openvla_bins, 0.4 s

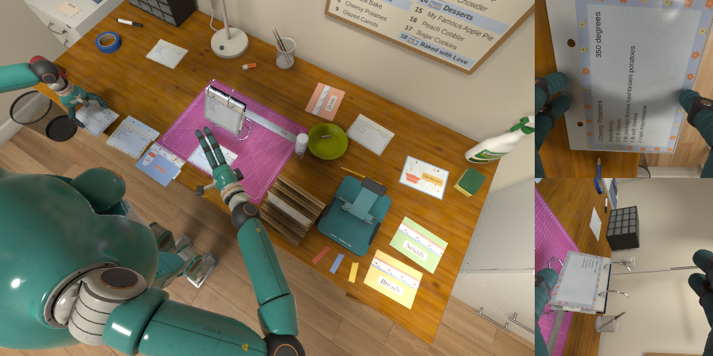R -168 -82 740, -49 -75 44, 1 -51 -86, 120, tips 0 -69 145, 12 68 147, -12 68 146. L -711 -258 1060, 2 36 93, -55 78 -29, 99, tips 0 59 146, 12 -57 147, -12 -57 147. Base. Camera 948, -1 -35 -94

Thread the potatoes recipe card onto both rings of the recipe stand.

128 128 128 128 128 128 243 128 128 128 128 128 128 128 128 128 117 132 151 130 126 128 170 128 128 128 128 128 128 128 128 128 128 128 128
